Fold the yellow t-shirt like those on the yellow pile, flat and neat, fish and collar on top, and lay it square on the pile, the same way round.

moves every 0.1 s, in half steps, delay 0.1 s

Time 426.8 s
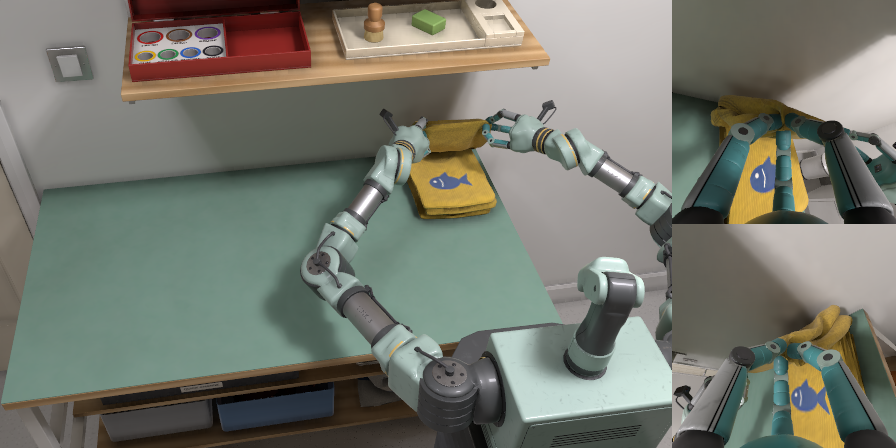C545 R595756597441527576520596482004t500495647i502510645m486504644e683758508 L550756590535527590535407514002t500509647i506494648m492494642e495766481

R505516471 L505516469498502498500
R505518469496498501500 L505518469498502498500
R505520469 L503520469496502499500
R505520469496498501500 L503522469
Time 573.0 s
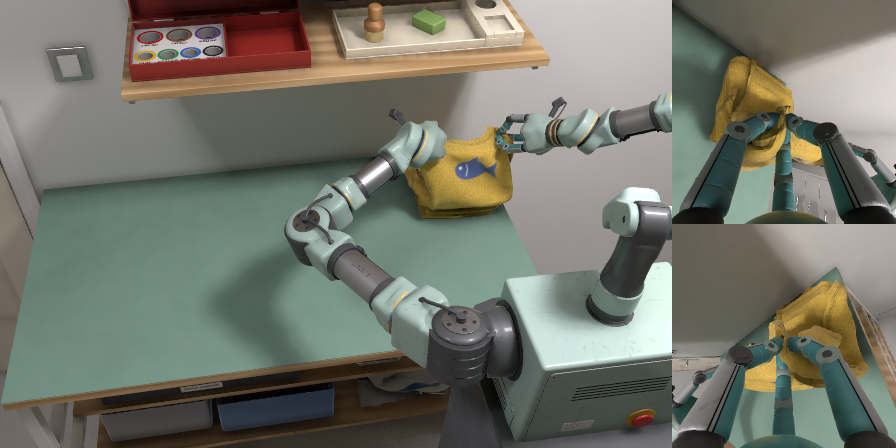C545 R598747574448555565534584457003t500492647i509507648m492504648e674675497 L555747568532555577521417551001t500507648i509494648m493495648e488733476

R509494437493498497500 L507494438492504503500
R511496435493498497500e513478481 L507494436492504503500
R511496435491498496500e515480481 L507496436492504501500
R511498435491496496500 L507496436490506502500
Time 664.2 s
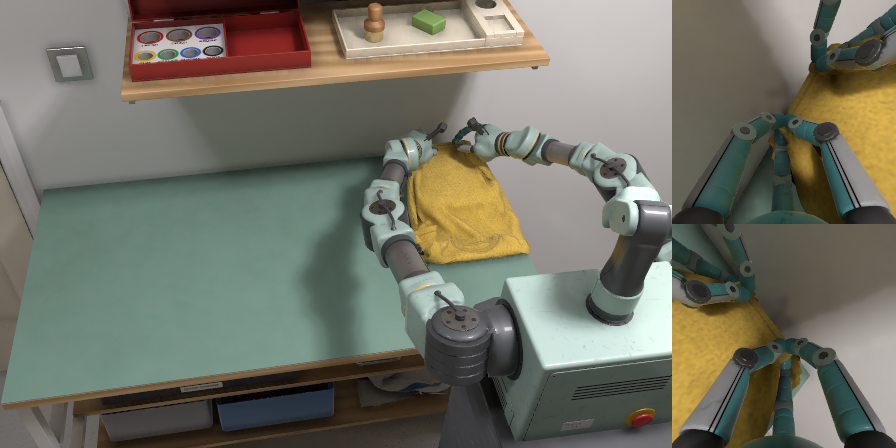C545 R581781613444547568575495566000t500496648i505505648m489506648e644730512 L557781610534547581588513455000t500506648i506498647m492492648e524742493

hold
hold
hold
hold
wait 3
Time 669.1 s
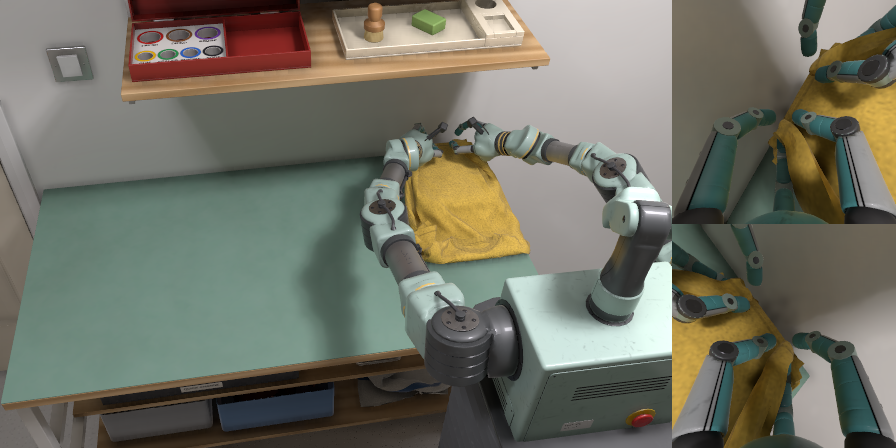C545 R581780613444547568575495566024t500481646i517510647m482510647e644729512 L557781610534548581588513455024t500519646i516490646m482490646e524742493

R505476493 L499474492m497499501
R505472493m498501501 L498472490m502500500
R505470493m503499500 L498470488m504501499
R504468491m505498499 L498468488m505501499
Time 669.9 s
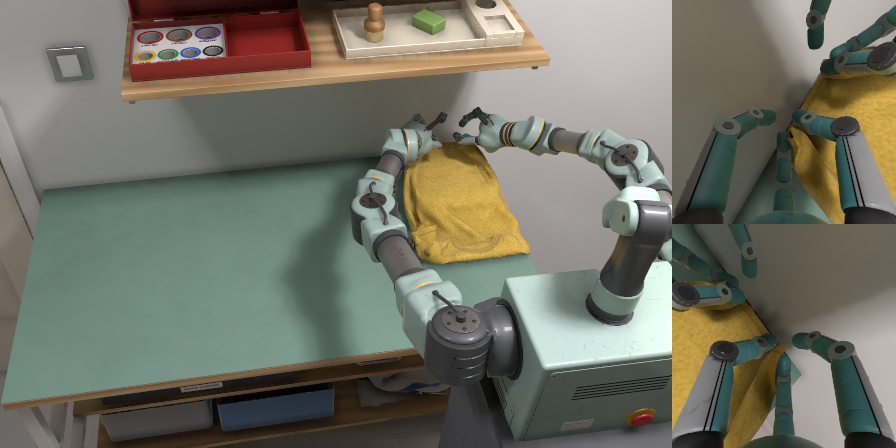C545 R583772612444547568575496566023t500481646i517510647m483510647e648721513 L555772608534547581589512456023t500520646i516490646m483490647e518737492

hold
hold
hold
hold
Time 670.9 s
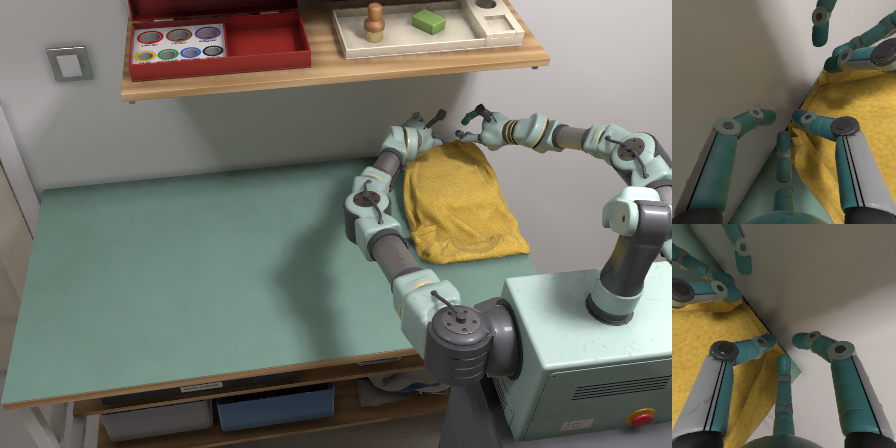C545 R583770611444547568576498565022t500481646i517510647m484509647e650716513 L555770607534548581590510457023t500520646i516490646m483490647e515735491

hold
hold
R507488484495506507500t500493500i505503500m494504500 L496486480499494492500t500507500i507496500m493497500
R513478473490510512500t500485500i513507500m487508500 L492478469495490485500t500516500i514492500m486492500
R521470460483514517500t500478500i519511500m480512500 L488470455490486477500t500522500i520489500m480489500
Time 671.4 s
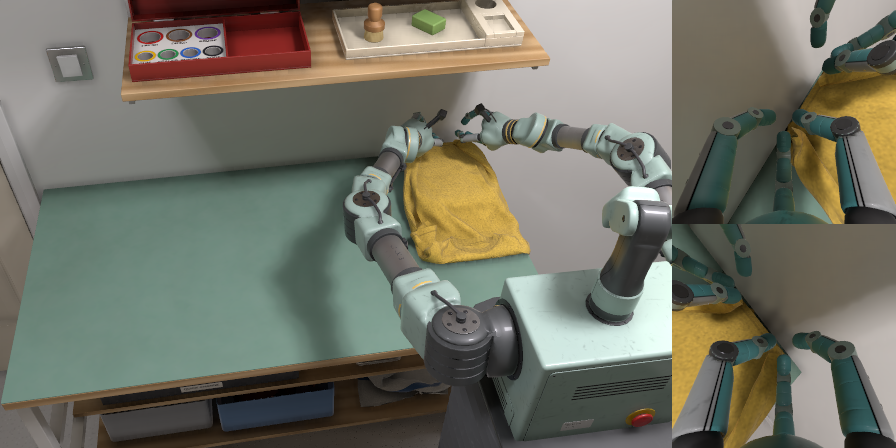C545 R583770611444547568577499564025t500479646i518510646m483510647e650716513 L556770606534547581590509457025t500521646i518490646m482489647e514735491

R524466451481514520500t500483500 L490468447487484474500
R525468449480516522500 L492468443487484472500
R527470448480516522500 L493470440487484472500m497498500
R527472448478516522500 L493472440487484472500
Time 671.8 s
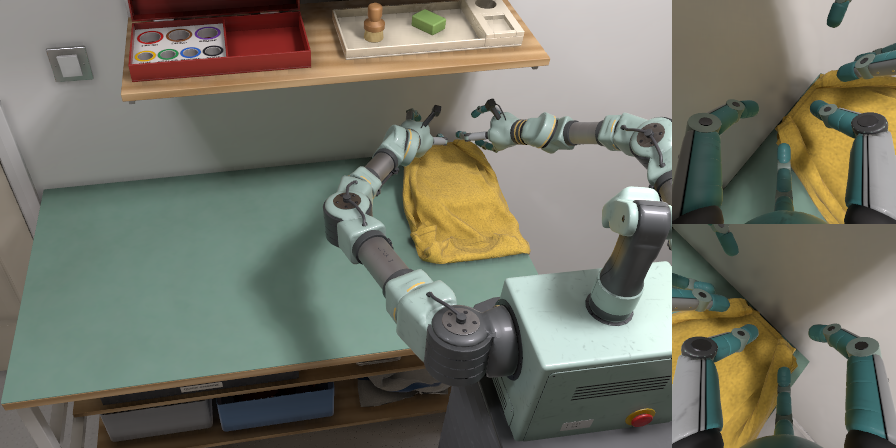C545 R587765604444548568581514557067t500458647i536520647m464521647e657705512 L553765599533548581594493466068t500542646i536479646m464479647e504733486

R527474448480516522500 L491472441487484472500
R527474448480518522500 L491474441487484472500
R527474446480518522500 L491474441485484472500
R527474444478518522500 L493476438485484472500
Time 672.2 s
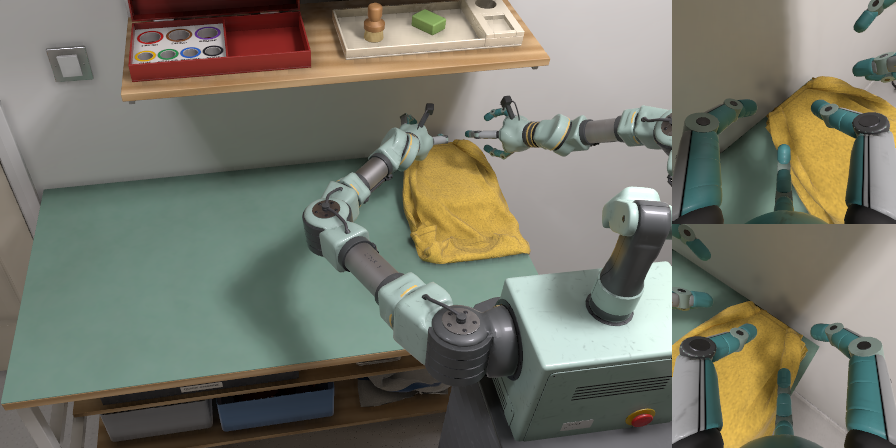C545 R592761595445549568583532545070t500457647i537521647m463522647e665696509 L552761589534548581594475476070t500543646i537479646m463479647e495733481

R529476444478516522500 L493478438485484472500
R528478442478516522500 L493480438487484472500
R529480444479518520500 L493482438487484472500
R527482444479518520500e531470480 L493482440487484472500
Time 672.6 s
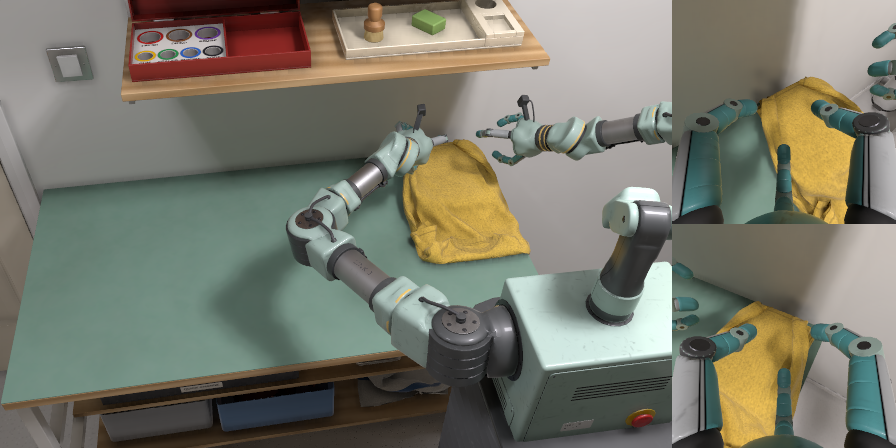C545 R596757586445550567582548532070t500457647i537521647m463522647e673690505 L550757579534550580590458488070t500543646i537479646m463479647e488734475

R525482447479518520500e529474481 L493482440485486472500
R525484449479516520500e531482482 L494484444485486474500
R524486451481514520500e533486482 L494486446488486476500
R522488453483514517500e532490484 L495488450488488480500
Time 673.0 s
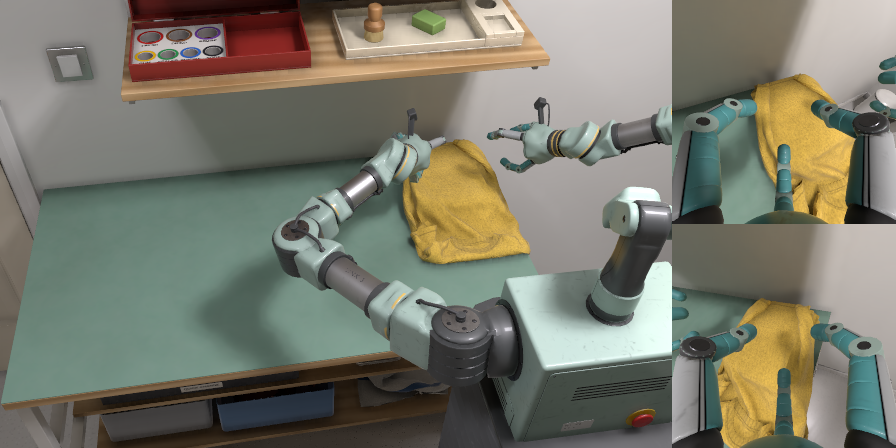C545 R601755577446552567578561516070t500457647i537521647m463522647e679685501 L549755569535550579582443500070t500543646i537479646m463479647e482735470

R521488458484514515500e532496486 L498488454490488479500
R518490462486512513500 L497490460491490483500
R515492469490510512500 L498494466491492485500
R508494478493506507500 L498494478
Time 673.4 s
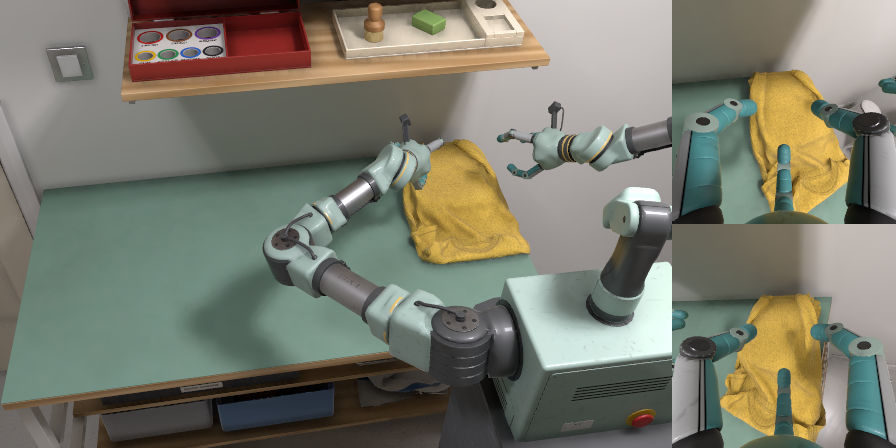C545 R604753569446553566572569503070t500457647i537521647m463522647e686683498 L548753561535551578574433510070t500543646i537479646m463479647e478736466

hold
R501496496
hold
hold
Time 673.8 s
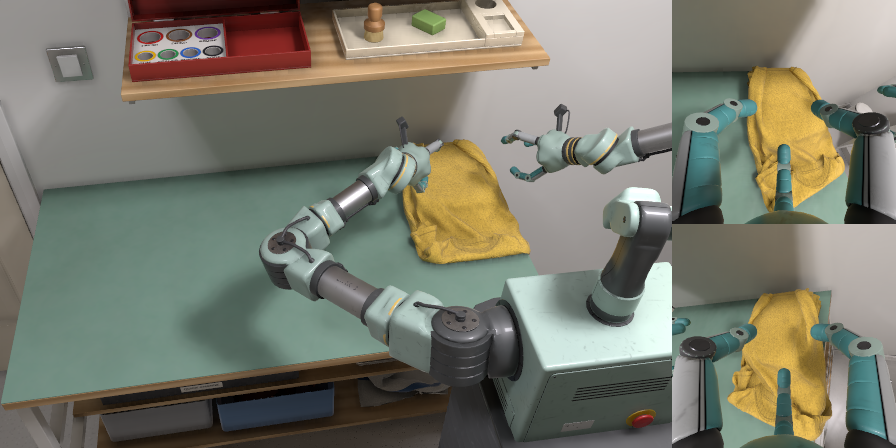C545 R606753567447553566570571499070t500457647i537521647m463522647e688683497 L548753558536552578571431513070t500543646i537479646m463479647e477736464

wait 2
R502498500 L500496500
L500498502
hold
R502498500
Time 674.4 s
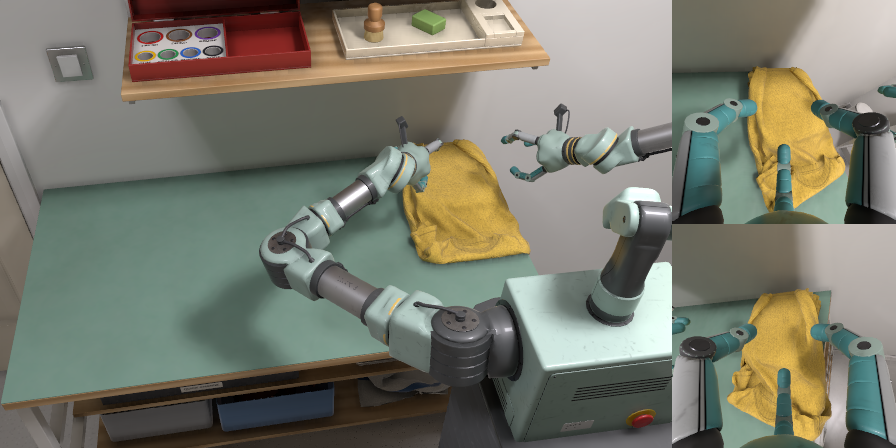C545 R606753567446553566570571499070t500457647i537521647m463522647e688683497 L547753558536552578571431513070t500543646i537479646m463479647e477736465

hold
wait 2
R501500492498500500500t500502500i499500500m501499500e499508504 L503500493498498498500t500496500i496502500m504502500
R500502488494502499500t500507499i491495498m509495498e496504503 L506502489495498497500
R499506482492504499500t500503500i497498500m503498500 L511504484491496497500t500499500i499500500m501500500
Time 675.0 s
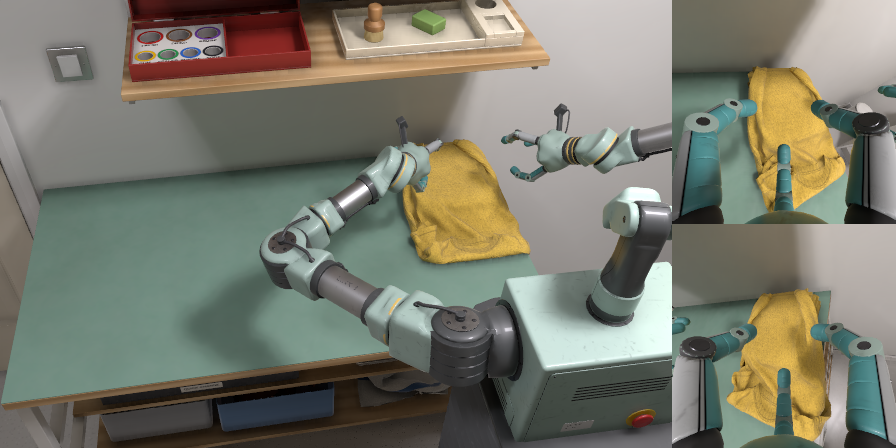C545 R606753567447553566570571499070t500457647i537521647m463522647e688683497 L548753559536552578571431514068t500542646i537479646m464479647e477736465

R498508478489504498500t500507499i492495499m509495498 L513506479489496498500t500494499i492505498m508505498
R497510474487504498500t500516496i482490494m518490494e484488501 L514508477487494498500t500498500i498501500m501501500
R497512472485504497500t500500501i501501501m499501501e482486501 L514512475485494497500t500494499i492504498m508505498
R497514472483506497500i507504502m493504502e484492503 L517514472485494497500t500501501i502499501m498499501
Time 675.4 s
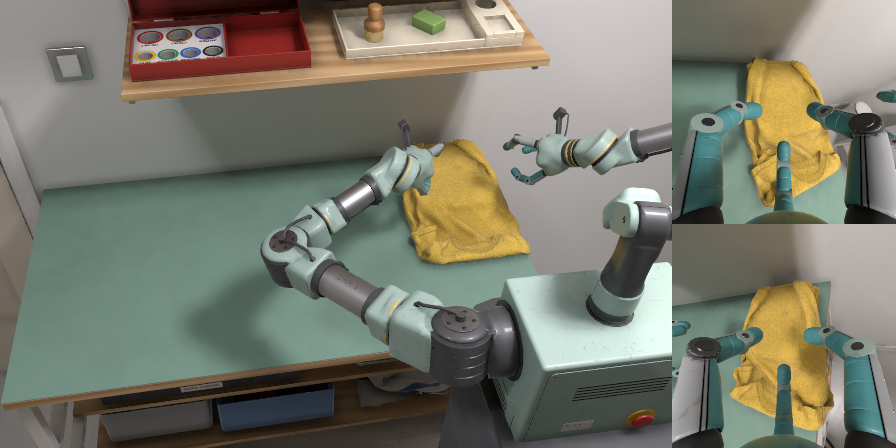C545 R605755564448557564571571494046t500468645i526515645m474515644e687682497 L549755556535556575569431519056t500537646i531482646m469482646e478736465

R497516470481506497500t500491502e482490503 L517516472483494497500
R496518468481508497500e480490504 L519518472481492497500
R496520468481508495500e478490504 L519520472481492495500
R497522470479508496500e476494504 L519522472479492496500
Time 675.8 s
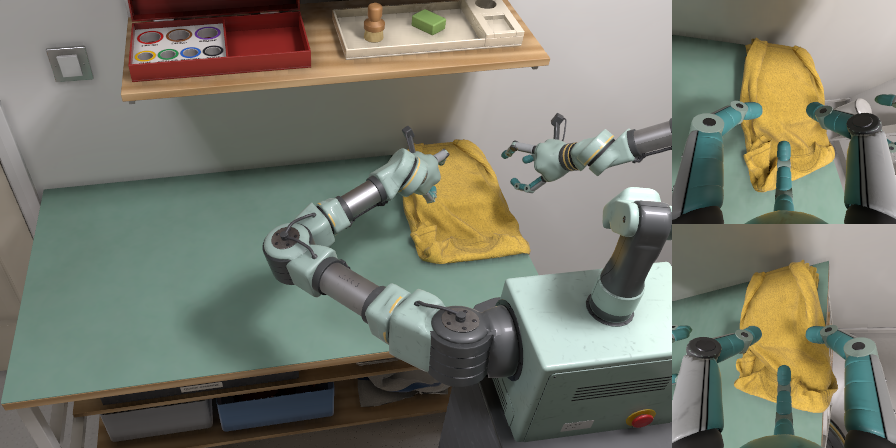C545 R605758559452565559571568484059t500462647i532519647m468519646e685680497 L552758551533562571567432529058t500537647i532482646m468482647e479735467

R497524470479508496500e477496506 L520524474479492496500
R495526472479508496500e475496507 L522524476479492496500
R495528472479506494500e471498509 L522526478479492498500
R493530475477506494500e472502511 L520528478479492498500
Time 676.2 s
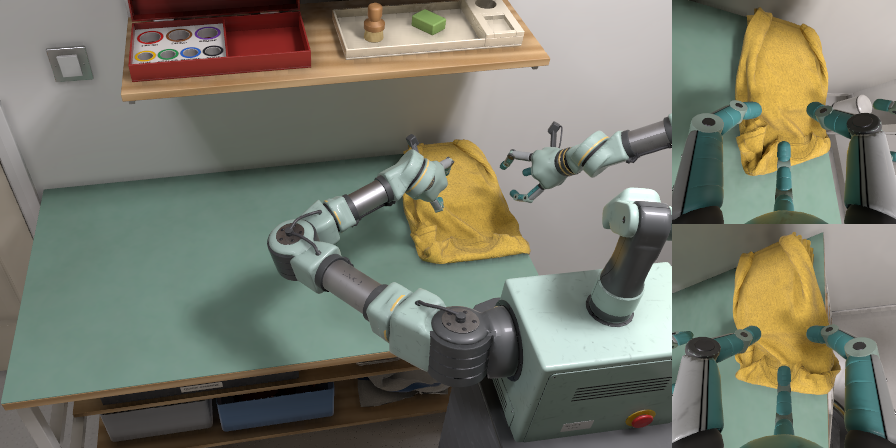C545 R604763554456573553572564472060t500462647i533519647m467519646e682679497 L555763547532570564563434540059t500538647i532481647m468481647e481735469

R494530477477508494500e474510515 L521528480479490498500
R492530477479508494500e477516516 L519530482479490498500
R492532477479508494500e481522518 L521532482479490498500
R494534479481506493500e485530519 L520534484479492498500
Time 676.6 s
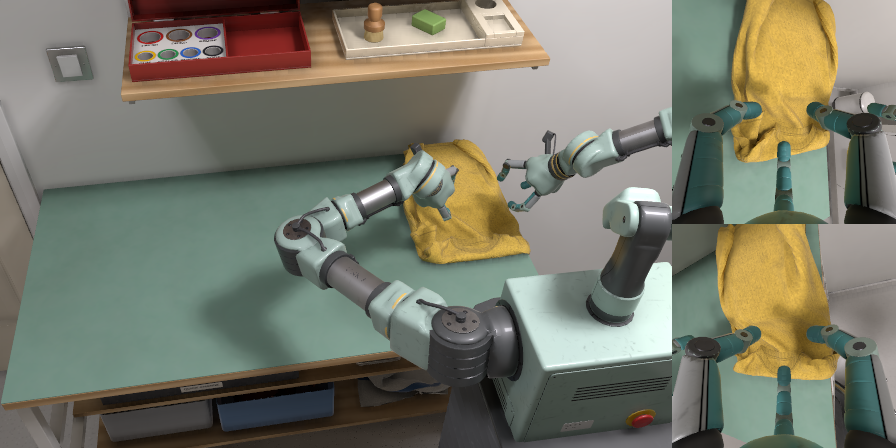C545 R603768550461581544572557461060t500462647i533519647m467519646e678680499 L559768543529577557560439552059t500538647i532481647m468481647e484735472

R495534483481506495500e489536520 L518532485479492498500
R495534483481506495500e494542521 L518532487479492498500
R493532485481506495500e494542521 L516530489482492499500
R496530487482506493500e492544522 L516530489484494499500
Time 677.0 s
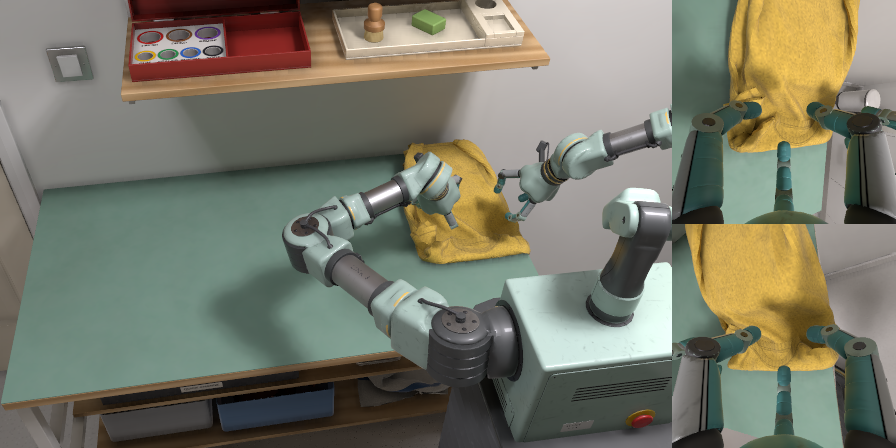C545 R602775547465587536572549452060t500462647i533519647m467519646e677685502 L562774541528583548556445562059t500538647i532481647m468481647e487736475

R496530489485506495500e489540520 L514528489486494499500
R494526491487504494500e489538518 L513526492486494499500
R494524491489504496500e488532514 L511522494488494500500
R495520493489504496500e492534514 L509520496490496500500
